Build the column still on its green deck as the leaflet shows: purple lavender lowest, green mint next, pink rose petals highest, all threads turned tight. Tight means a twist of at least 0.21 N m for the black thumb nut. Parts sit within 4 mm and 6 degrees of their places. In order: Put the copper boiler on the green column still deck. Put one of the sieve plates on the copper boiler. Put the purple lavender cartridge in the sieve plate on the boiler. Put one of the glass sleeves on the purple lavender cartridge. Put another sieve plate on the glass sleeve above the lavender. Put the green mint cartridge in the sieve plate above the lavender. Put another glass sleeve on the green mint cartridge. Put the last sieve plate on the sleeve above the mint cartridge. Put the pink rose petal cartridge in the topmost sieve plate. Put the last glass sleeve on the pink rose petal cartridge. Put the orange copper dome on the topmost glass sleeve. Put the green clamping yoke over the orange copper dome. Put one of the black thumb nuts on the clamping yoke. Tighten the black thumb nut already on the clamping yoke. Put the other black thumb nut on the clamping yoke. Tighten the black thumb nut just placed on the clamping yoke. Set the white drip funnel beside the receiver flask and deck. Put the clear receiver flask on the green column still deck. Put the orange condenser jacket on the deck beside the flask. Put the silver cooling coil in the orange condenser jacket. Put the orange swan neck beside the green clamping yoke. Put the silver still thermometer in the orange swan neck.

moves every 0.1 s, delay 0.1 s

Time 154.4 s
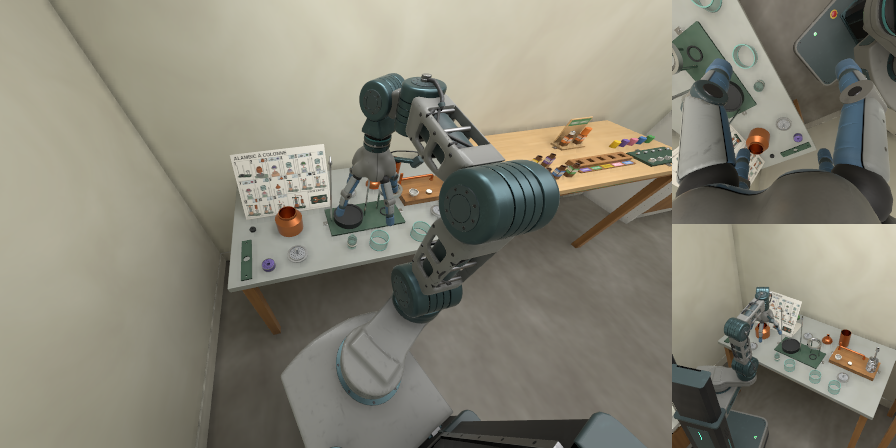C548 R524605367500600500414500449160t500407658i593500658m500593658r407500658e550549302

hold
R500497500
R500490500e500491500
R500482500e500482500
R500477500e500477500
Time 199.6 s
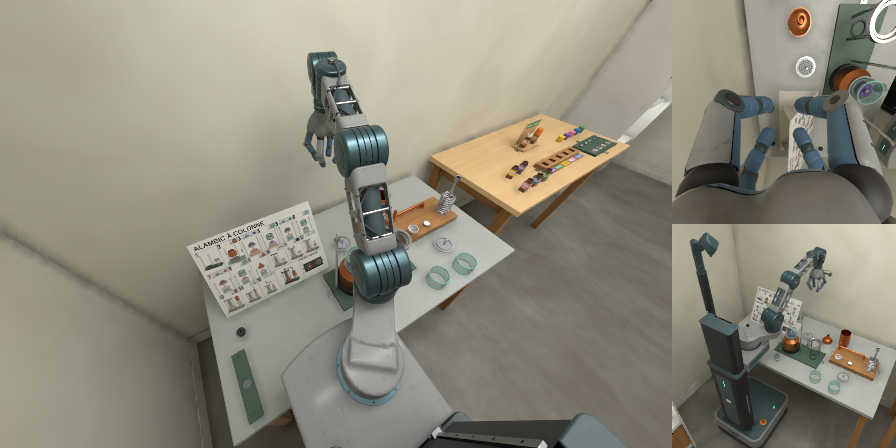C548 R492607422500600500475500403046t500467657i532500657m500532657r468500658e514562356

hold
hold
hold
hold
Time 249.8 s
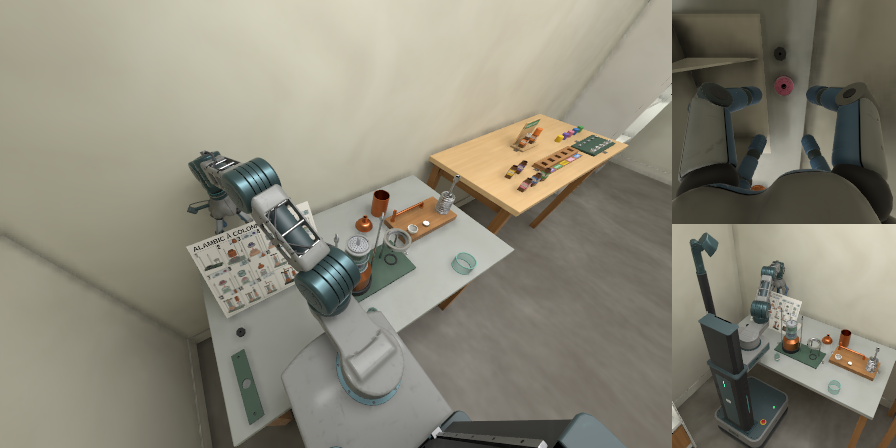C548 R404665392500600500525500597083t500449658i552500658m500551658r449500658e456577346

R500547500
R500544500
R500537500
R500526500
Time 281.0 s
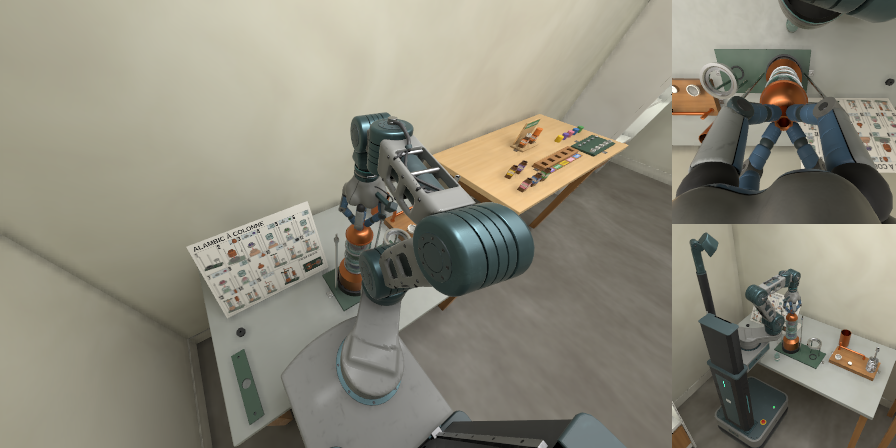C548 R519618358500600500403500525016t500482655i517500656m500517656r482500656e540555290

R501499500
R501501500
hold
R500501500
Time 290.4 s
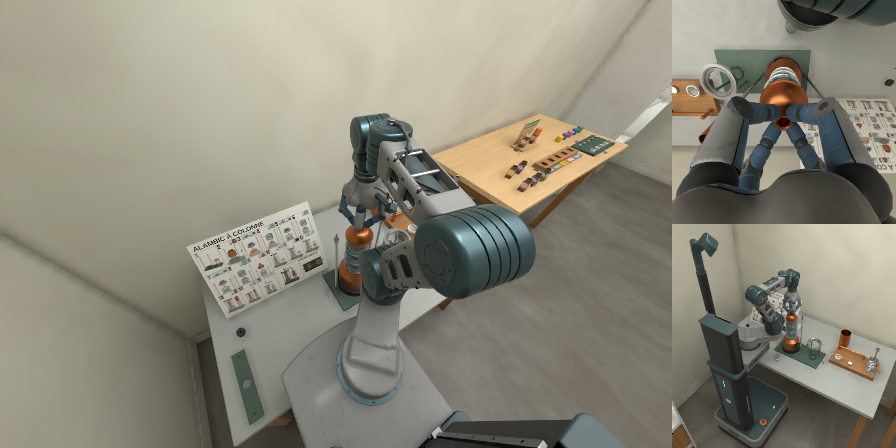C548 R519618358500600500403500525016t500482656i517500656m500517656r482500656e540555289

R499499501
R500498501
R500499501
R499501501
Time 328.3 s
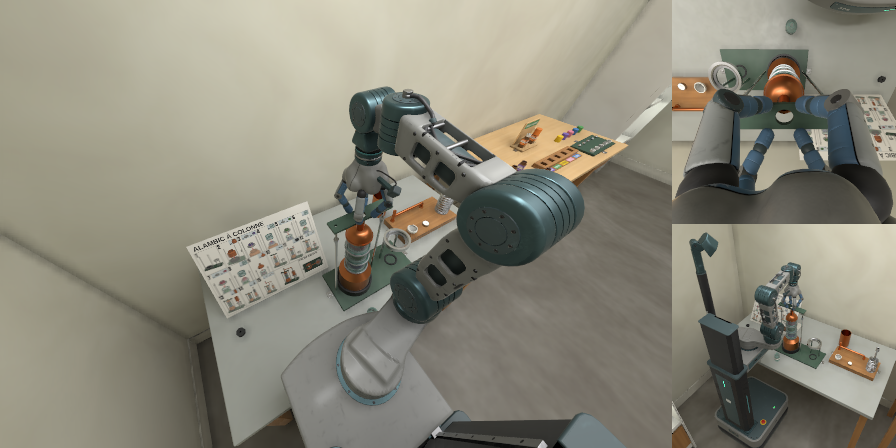C548 R519609358500600500403500525048t500466657i534500657m500534657r466500657e555549297

hold
hold
hold
hold
R500501500
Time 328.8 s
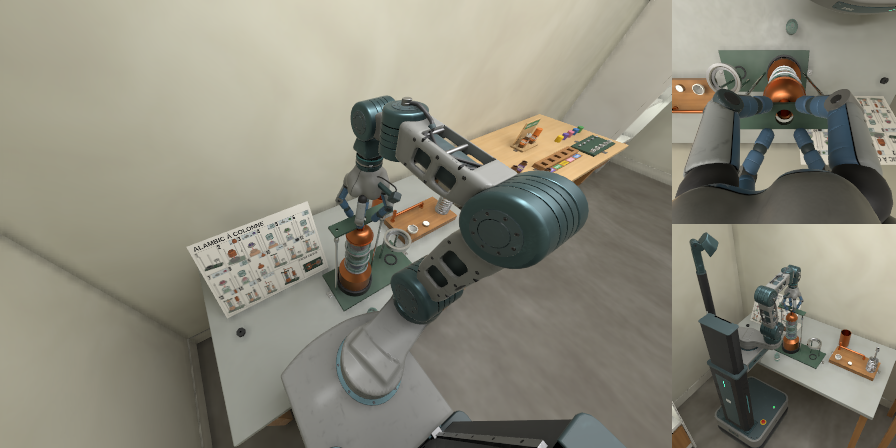C548 R519611358500600500403500525048t500466657i534500657m500534657r466500657e556549296

R500503500
R500504501500501500500
R500505501
R500505500
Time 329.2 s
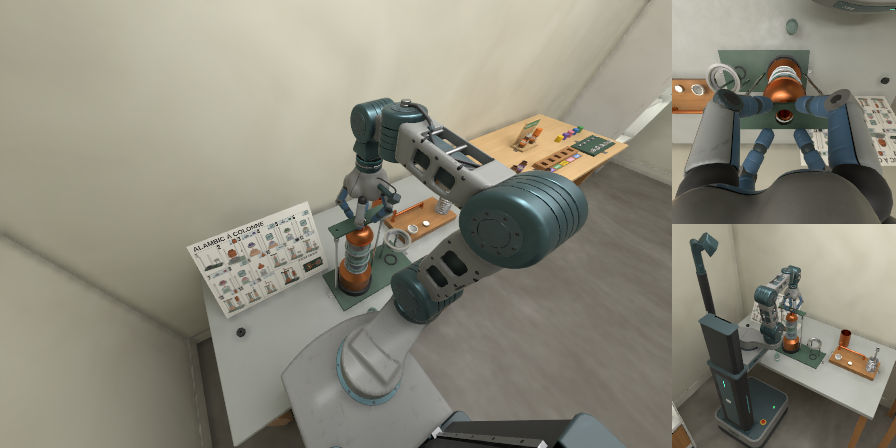C548 R519612358500600500403500526048t500466657i534500657m500534657r466500657e556549296

R500505499
R500505500
R499505500
R500505500
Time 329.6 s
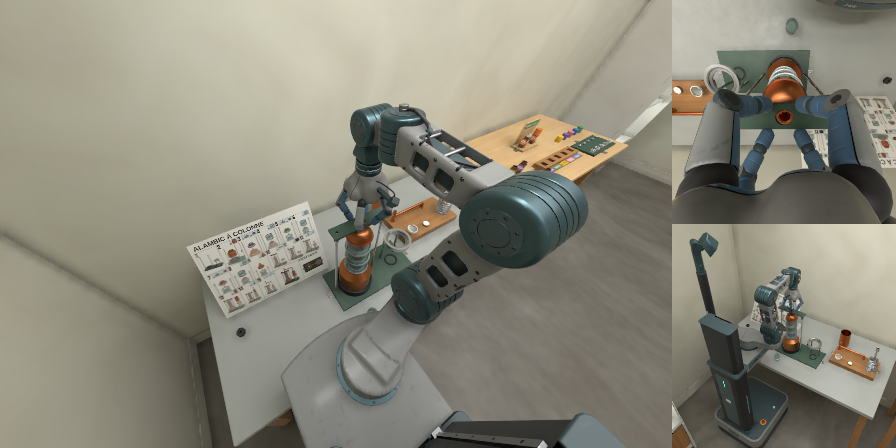C548 R519615358500600500403500526048t500466657i534500657m500534657r466500657e556549296

R500505500
R500505500
R500505500
R500505499
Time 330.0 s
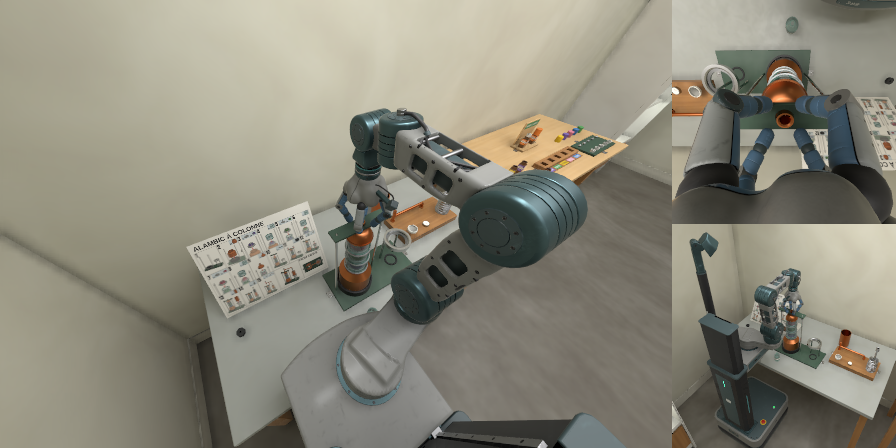C548 R519617358500600500403500526048t500466657i534500657m500534657r466500657e556549296

R500505500
R500505500
R500505500
R500503500
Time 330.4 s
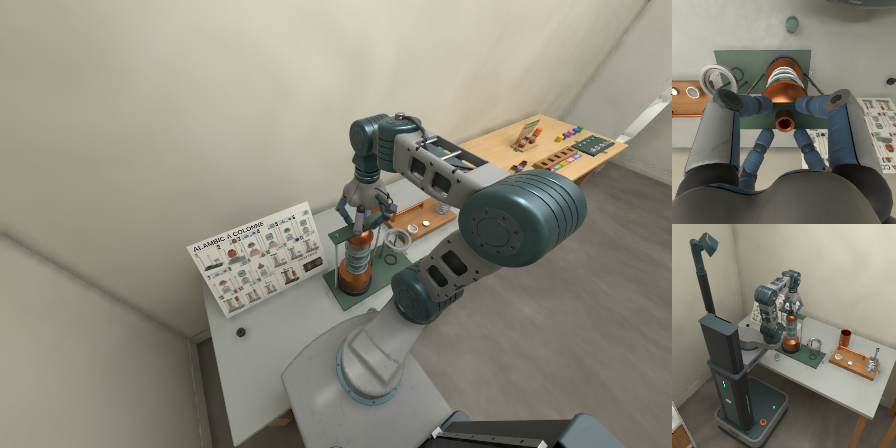C548 R519620358500600500403500526048t500466657i534500657m500534657r466500657e556549296

R500502500
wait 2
R500501500t500524489i464500481m500464481r535500482
R500500500t500513494i478500490m500478490r521500490
Rt500497499i500500498m500500498r500500498
Rt500489500i511500500m500511500r489500500
Rt500487501i513500500m500513500r487500501
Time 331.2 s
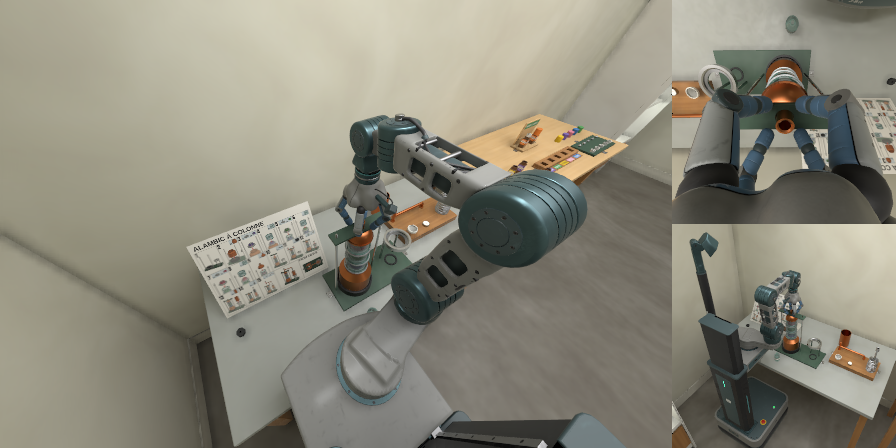C548 R519620358500600500403500526049t500466656i534500657m500534657r466500657e556549296

Ri512500501m500512501
Rt500497501i505500501m500505501r495500501
R500498500
R500487500t500501500
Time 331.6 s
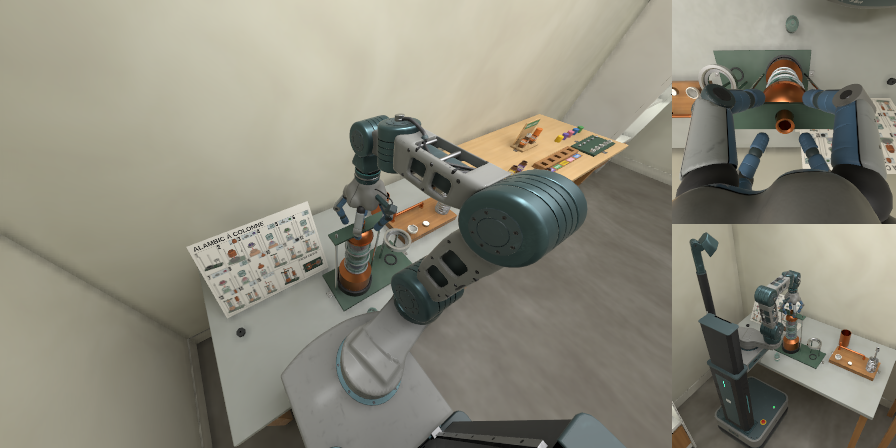C548 R519620358500600500403500526073t500454657i546500657m500546657r454500657e556549296

R499476500i499500500
R499474499
R500478499
R500487500500500500500
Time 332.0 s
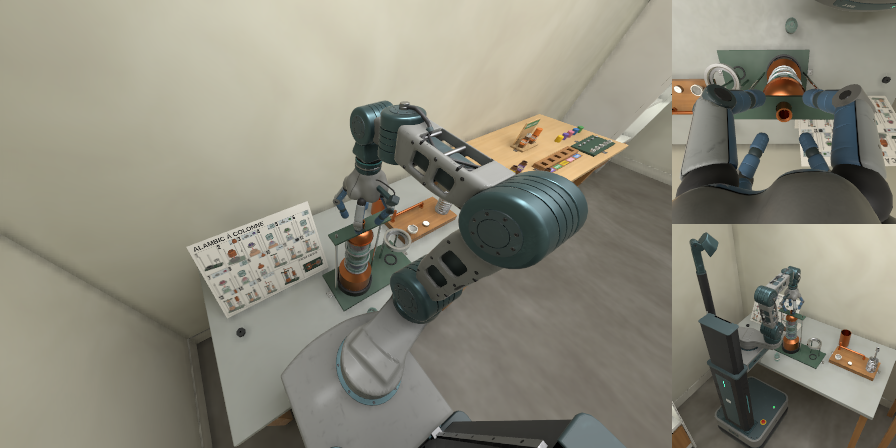C548 R519612358500600500403500526072t500455658i546500658m500546658r454500658e556549296

R500495500
hold
R500500500
hold
R498500502500499500500
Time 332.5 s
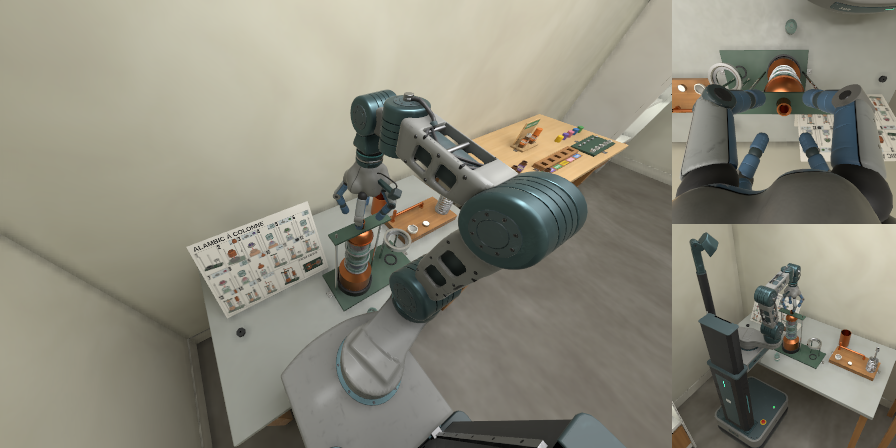C548 R519609358500600500403500526072t500455658i546500658m500546658r454500658e555550296

R493500507500497500500
R486499513500494500500
R478499519500491500500
R470500524500488500500
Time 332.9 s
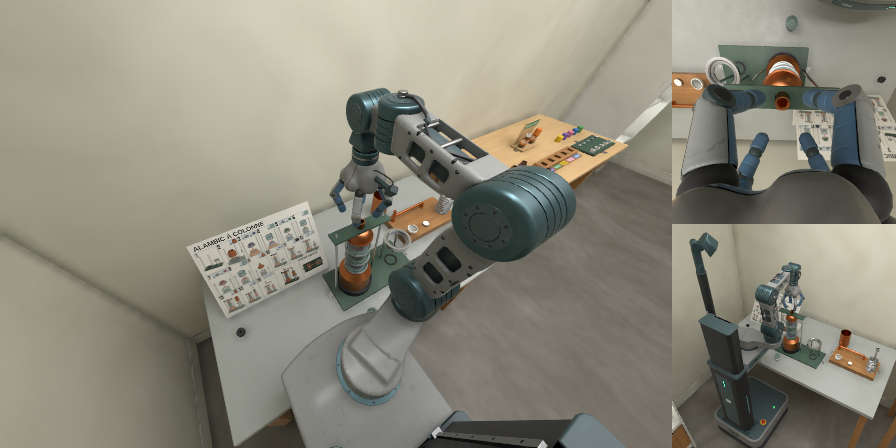C548 R516609361500600500402500521072t500455658i546500658m500546658r454500658e553549300

R461501529500485500500e469499533
R453502533501483500500e462500536
R444504535501481500500e456501539
R438507534501479500500e450503541
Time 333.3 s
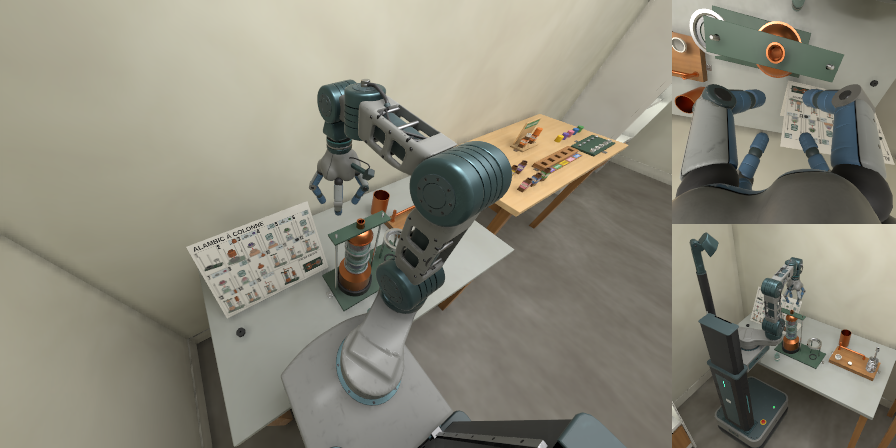C548 R500609373500600499400500500072t500455658i546500658m500546658r454500658e540548314

R431510533501477501500e444505540
R424513530501475501500e438508538
R419517525501474500500e434512534
R417520519501474500500e431515529
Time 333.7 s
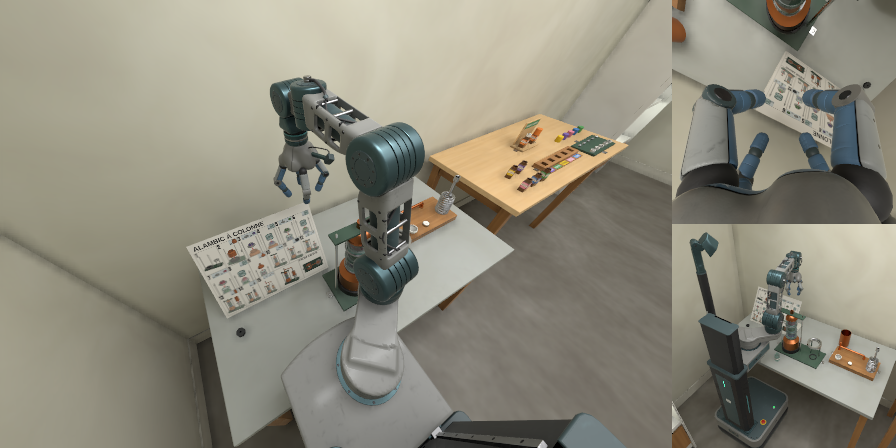C548 R467613388500600499408500462072t500455658i546500658m500546658r454500658e509552335

R417523513501474501500e431518522
R417526506501474501500e432520516
R420528500501475501500e434522510
R425529495501476501500e438523503
